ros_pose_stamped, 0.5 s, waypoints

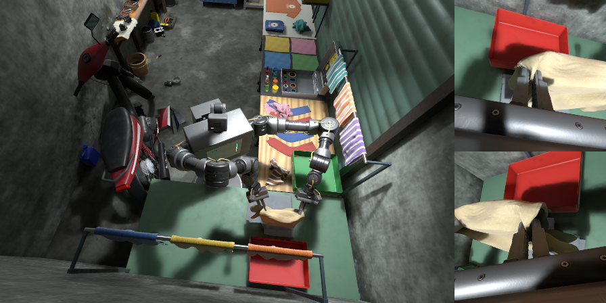R 503 66 1106, 74 9 -67, -19 -92 -34, 8. L 604 245 1107, 55 -50 -67, -60 -80 11, 7. Base. Camera 673 -253 2278, -43 22 -88, 42 91 2
right_pose: {position: {x: 0.5026, y: 0.0658, z: 1.1062}, orientation: {x: -0.900, y: 0.156, z: -0.389, w: 0.119}}
right_gripper: {position: 0.0075}
left_pose: {position: {x: 0.6042, y: 0.2447, z: 1.1071}, orientation: {x: 0.874, y: -0.268, z: 0.367, w: 0.174}}
left_gripper: {position: 0.0068}
base: {forward: 0.0000, left: 0.0000, turn_left: 0.000}

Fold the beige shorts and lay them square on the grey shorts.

right_pose: {position: {x: 0.5614, y: 0.0319, z: 1.1543}, orientation: {x: -0.881, y: 0.143, z: -0.444, w: 0.076}}
right_gripper: {position: 0.0043}
left_pose: {position: {x: 0.6632, y: 0.2105, z: 1.1557}, orientation: {x: 0.863, y: -0.270, z: 0.387, w: 0.183}}
left_gripper: {position: 0.0076}
